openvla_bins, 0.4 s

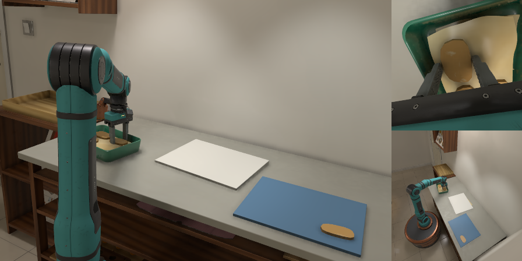R -318 34 1489, -6 94 33, -60 23 -76, 56. Camera 600, 7 -94 -33

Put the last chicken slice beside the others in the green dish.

160 116 101 128 127 128 131
